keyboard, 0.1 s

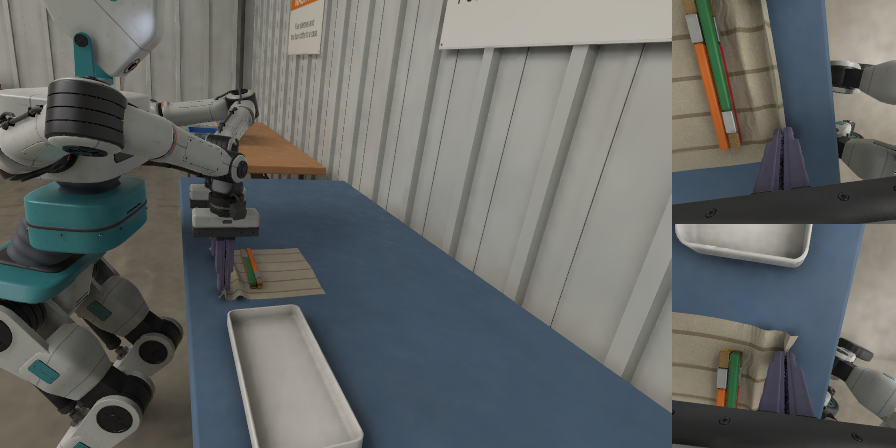R -195 443 794, -1 100 0, -94 -1 -34, 2. L -257 443 963, -1 100 0, -94 -1 -34, 2. Base. Camera 465, 4 33 94, 99 -11 0

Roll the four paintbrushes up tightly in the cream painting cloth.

R> d10 r10 w3 k1 j1 x2 L> d10 r10 w3 j1 x2
